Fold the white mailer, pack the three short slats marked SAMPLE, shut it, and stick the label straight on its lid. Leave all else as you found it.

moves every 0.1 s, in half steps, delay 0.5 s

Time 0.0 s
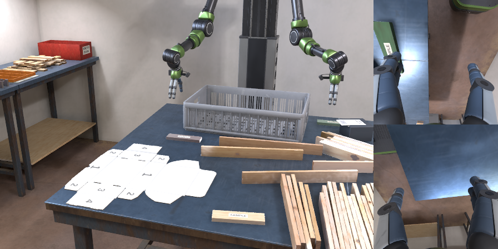C520 R489651811500600500463500407126t500425646i512574647m488574647e529565861 L702651772500600500537500593126t500575645i512426647m488426647e670575836

R500498503 L500498503
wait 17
R501496496497504500500t500501500i500499500m500499500 L496496501496498499500t500499500i500501500m500501500
R511484466484530507500t500509500i500491500m500491500 L470482501479490496500t500491500i500509500m500509500
R521468434472558511500t500512500i500488500m500488500 L441464503458478491500t500488500i500512500m500512500
R538452419467580507500t500511500i500489500m500489500 L412448503448468493500t500489500i500511500m500511500
R551438421470588499500t500510499i500490499m500490499 L398440500449460497500t500489500i500511500m500511500
R564432431480586486500t500511500i500489500m500489500 L390438494455458503500t500489500i500511500m500511500
R571432438490582479500t500511500i500489500m500489500 L387440491462456507500t500489500i500511500m500511500
R581436448499574473500t500512500i500488500m500488500 L385440487467456513500t500489500i500511500m500511500
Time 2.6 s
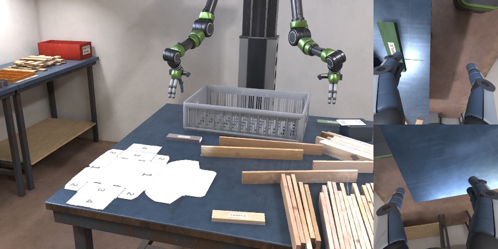C520 R490650807497600495454495411121t500430646i512568647m488568647e530565861 L699650771502600493533506594122t500570646i512431647m488431647e669576838

R589444456506568472500t500511497i500489496m500489496 L385440487472458517500t500489498i500511497m500511497
R596458463511568472500t500511493i500489492m500489492 L385438487477458520500t500489494i500511493m500511493
R599472463516572473500t500512487i500487486m500487486 L387436489482458524500t500488488i500512487m500512487
R603484459518578473500t500511487i500490489m500490489 L390438489489456528500t500488485i500512486m500512486
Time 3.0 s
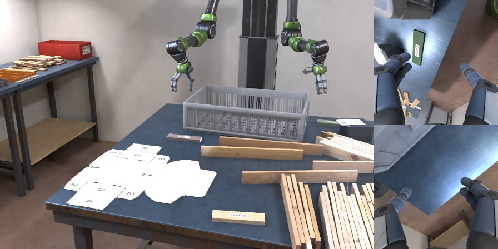C520 R498639793492598483416484448094t500444646i512555647m488555647e534569865 L681639770510593465511534593094t500556646i512445647m488445647e662580857

R600490456518578473500t500506499i500497500m500497500 L398442489493458530500t500496499i500502500m500502500
R572496470513556479500t500501497i500499497m500499497 L429460491497472523500t500491498i500506499m500506499
R537498486t500502499i500499499m500499499 Lt500499499i500500499m500500499
R510498499501510496500t500511494i500492495m500492495 Lt500492494i500507495m500507495
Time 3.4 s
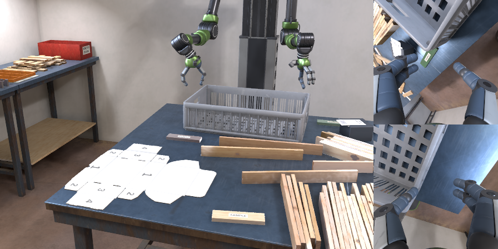C520 R514630785502599488401500488065t500458642i512540642m488540642e537569865 L661628767513587453483549585066t500542642i512460642m488460642e661580865

Rt500501496i500499497m500499497 L499498501t500488493i500509495m500509495
Rt500502499i500499499m500499499 Lt500484492i500512495m500512495
Rt500497499i500501499m500501499 Lt500503498i500499498m500499498
Ri500501499m500501499 Lt500510501i500493500m500493500
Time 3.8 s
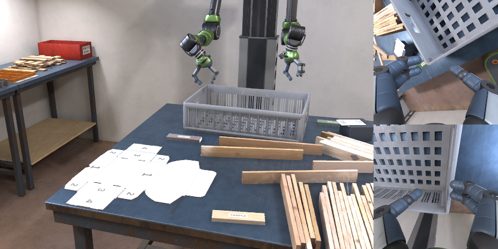C520 R530629778513599496406514530049t500466633i512532634m488532634e542570865 L645619766510587452457548577045t500531634i512469635m488469635e661580863

Rt500499499 Lt500512503
Rt500499500
R500498503
hold
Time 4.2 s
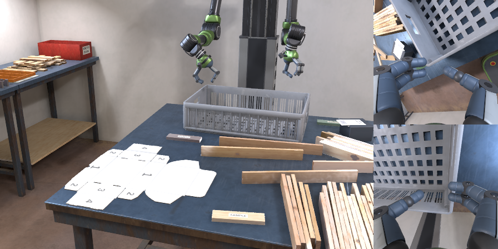C520 R530629778513599496406514532043t500470630i512530631m488530631e542570865 L645619766510587452457548576024t500519627i512478630m488478630e661580863

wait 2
R500500503 B500497501
B500492504
B500485508
B500479510
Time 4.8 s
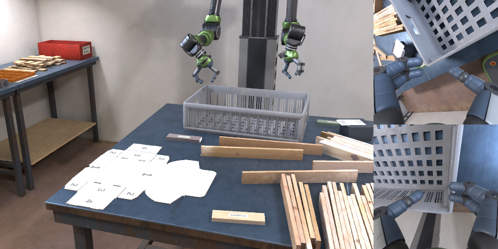C520 R530629778513599496406514532045t500469630i512531630m488531630e542570865 L645619765510587452457548577045t500531630i512470631m488470631e661580863

B500473513
B500468515
B501463518
B501458520
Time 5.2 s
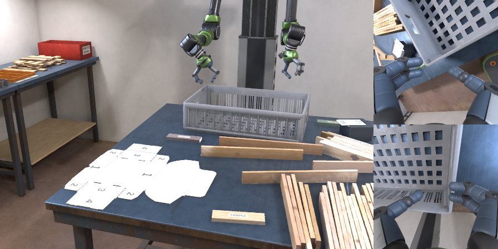C520 R530629778513599496406514531045t500469630i512531630m488531630e540570865 L644619766510587452456547576045t500531630i512469631m488469631e660580863

B501453523
B501449525
B501445527
B501441528
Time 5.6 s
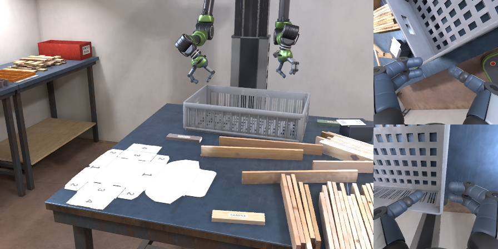C520 R523629779513599497405514527045t500469630i512531630m488531630e531570866 L638619772512587452453548574045t500531630i512469631m488469631e651580869

B502438530
B502436531
B502435532
B501433533
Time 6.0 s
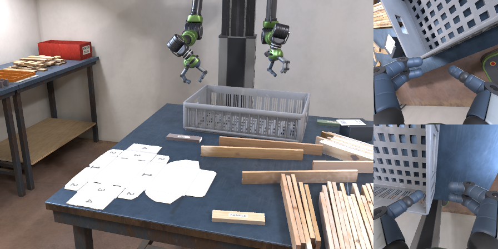C520 R512629780514599498403514520045t500469630i512531630m488531630e515570867 L627619781515587453448547571045t500531630i512469631m488469631e634580878

B502432533
B502431533
B502431533
B501432533
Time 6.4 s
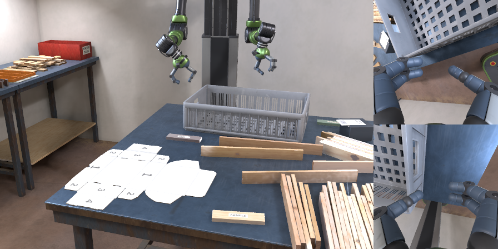C520 R497629780514599499402514511045t500469630i512531630m488531630e493570867 L612619791520587455441548565045t500531630i512469631m488469631e610580888

B502433533
B502435532
B502437531
B501440529
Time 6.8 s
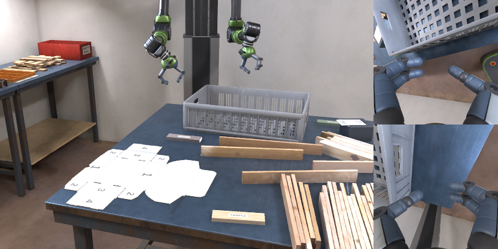C520 R480629777514599500401514499045t500469630i512531630m488531630e462570863 L592619802525587457434548558045t500531630i512469631m488469631e576580899

L501500501 B501443528
B501447526
B501451524
B501455521
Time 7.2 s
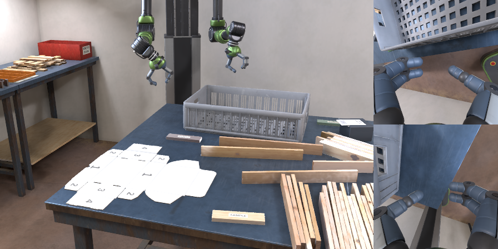C520 R466629774514599502401514491045t500469630i512531630m488531630e445570859 L576619809529587460429548552045t500531630i512469631m488469631e556580904

B501460519
B501465517
B500471515
B500476512
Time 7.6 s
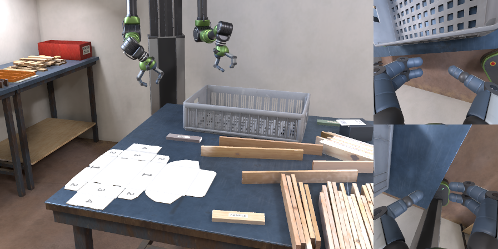C520 R454629770514599503403514483045t500469630i512531630m488531630e425570852 L561619814532587462425548546045t500531630i512469631m488469631e532580907

B500482509
B500488506
B500494503
hold
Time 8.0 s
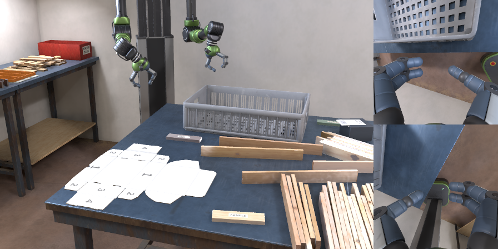C520 R446629766514599504404514477045t500469630i512531630m488531630e411570847 L550619816534587464423548542045t500531630i512469631m488469631e514580907

B502497501
B504493504
B505488506
B507485507
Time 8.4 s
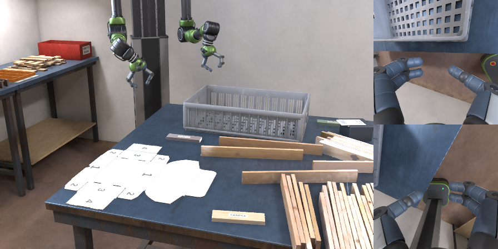C520 R443629765514599504404514475045t500469630i512531630m488531630e405570844 L545619817535587465422548540045t500531630i512469631m488469631e506580908

B509481509
B511477511
B513474513
B514471515
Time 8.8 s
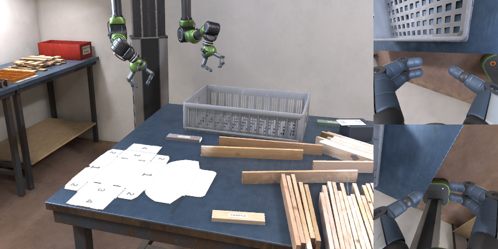C520 R443629764513599504404514474045t500469630i512531630m488531630e404570842 L545619817535587465421547539045t500531630i512469631m488469631e505580907

B516468517
B518465518
B519462520
B520459521
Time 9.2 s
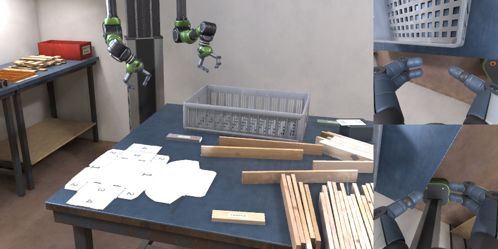C520 R439629758513599504405514471045t500469630i512531630m488531630e399570836 L540619814536587466420548537045t500531630i512469631m488469631e498580903

B522456523
B524453524
B525450525
B526448526
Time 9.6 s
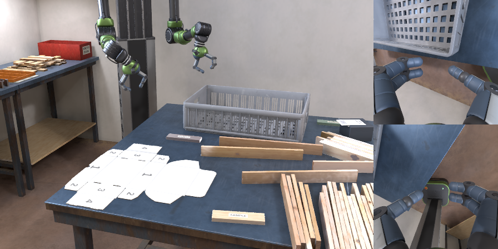C520 R435629747513599505407514466045t500469630i512531630m488531630e391570823 L533619808538587468418547533045t500531630i512469631m488469631e487580895

B528446528
B529444529
B530442530
B530440531
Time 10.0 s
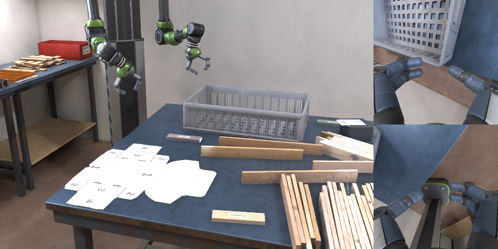C520 R430629732513599506410514459045t500469630i512531630m488531630e381570806 L523619801540587471416548527045t500531630i512469631m488469631e471580885

B531439532
B532438532
B533437532
B533435533
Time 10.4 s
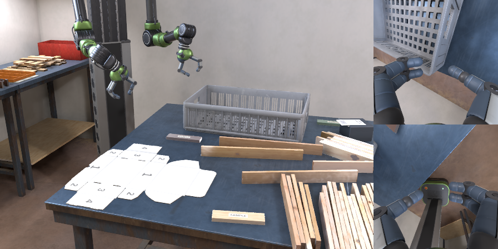C520 R425629714512599507413514452045t500469630i512531630m488531630e370570784 L511619790542587475414548519045t500531630i512469631m488469631e453580869

B534434534
B534434534
B534434534
B534434534
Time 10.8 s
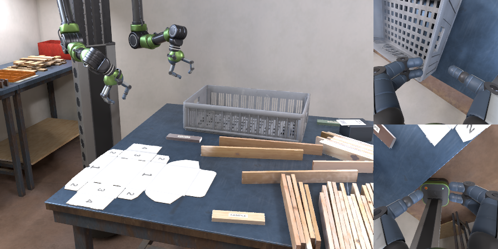C520 R421629693511599508419514444045t500469630i512531630m488531630e360570757 L500619777545587479413548511045t500531630i512469631m488469631e435580851

B535434534
B534434534
B534434534
B533435534
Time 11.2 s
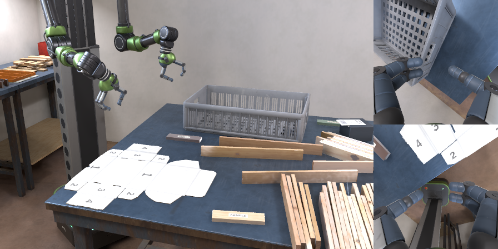C520 R420629670510599509425514435045t500469630i512531630m488531630e352570728 L489619762547587484412548502045t500531630i512469631m488469631e417580828

B533436533
B533437533
B532438532
B531439531
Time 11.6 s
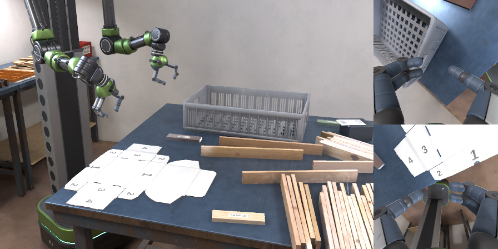C520 R421629647509599510432514428045t500469630i512531630m488531630e347570697 L480619745548587489412548493045t500531630i512469631m488469631e401580804

B530441530
B529443530
B528445528
B527447527
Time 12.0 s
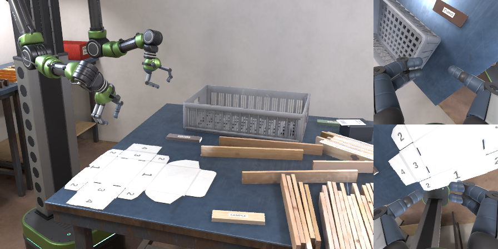C520 R424629625508599511440514421045t500469630i512531630m488531630e346570667 L473619729549587494414548484045t500531630i512469631m488469631e388580779

B526449526
B524452525
B523454524
B522457522
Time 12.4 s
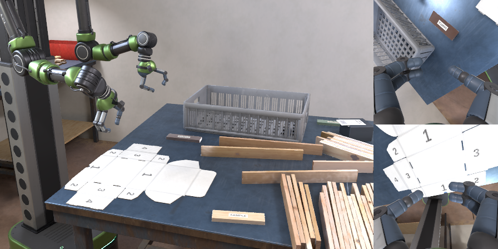C520 R429629605507599512447514416045t500469630i512531630m488531630e347570640 L468619713549587498415548476045t500531630i512469631m488469631e379580755

B520460520
B518463519
B517466518
B515469516
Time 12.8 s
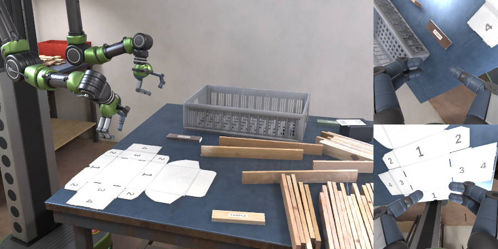C520 R435629589506599513454514412045t500469630i512531630m488531630e350570616 L465619699549587502418548469045t500531630i512469631m488469631e372580734

B513473514
B512476512
B510480510
B508483508
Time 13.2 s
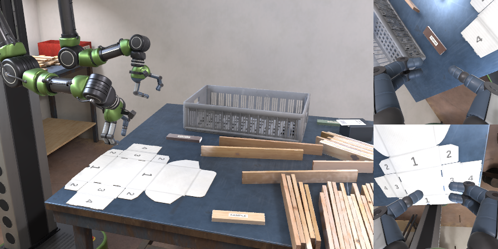C520 R440629576505599513460514410045t500469630i512531630m488531630e354570598 L463619689549587505420548464045t500531630i512469631m488469631e369580717

B507487507
B505490505
B503494503
hold
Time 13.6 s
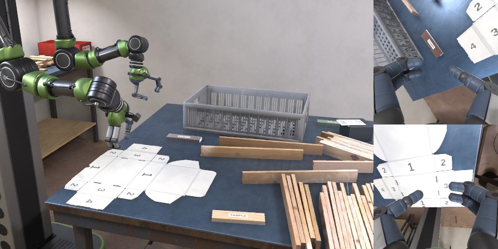C520 R444629568505599513464514408045t500469630i512531630m488531630e357570585 L463619681549587507421548461045t500531630i512469631m488469631e367580705

hold
hold
R499502501 L499502501
R500512500e504510499 L500512500e504512499
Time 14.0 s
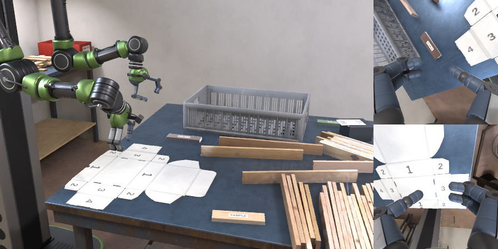C520 R446629564505599513465514407045t500469630i512531630m488531630e359570579 L462619678549587508422548459045t500531630i512469631m488469631e366580699

R499526499e504526499 L499526499e503528500
R499542499e501542499 L499542499e503542500
R497554500e501548499 L497554500e500548500
R499560501e501548499 L499560501e500550500
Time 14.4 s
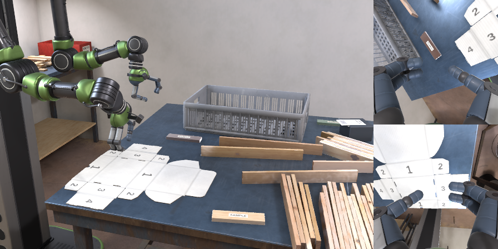C520 R446629564505599513465514407045t500469630i512531630m488531630e359570579 L462619678549587508422548459045t500531630i512469631m488469631e366580698

R499556501e503548500 L497556503e500550500
R499550501e503548500 L499550501e503550500
R497546500e501548499 L497548500e503550500
R497546500e501548499 L497548500e503550500
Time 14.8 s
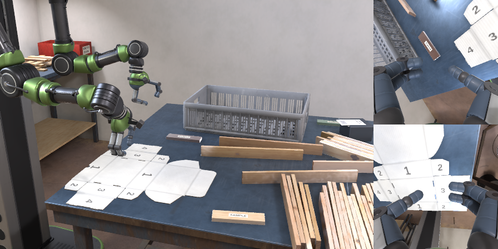C520 R446634564505599513465514407045t500469630i512531630m488531630e360574579 L463625678549587508422548459045t500531630i512469631m488469631e366584698

R497546500e501548499 L497548500e503550500
R499546501e501548499 L499546501e503550500
R499546501e501548499 L499546501e503550500
R499548501e501548499 L499546501e503550500
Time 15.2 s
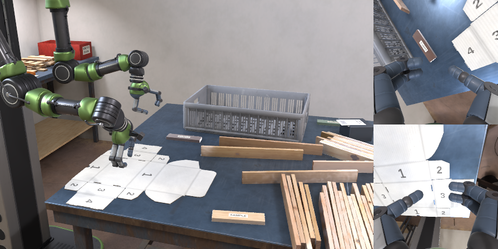C520 R446645564505599513465514407045t500469630i512531630m488531630e360583578 L462635678549587508422548459045t500531630i512469631m488469631e366592698

R499548501e501548499 L499548501e503550500
R497542500e501548499 L499542501e504550499
R497532500e501546499 L497532500e506546500
hold
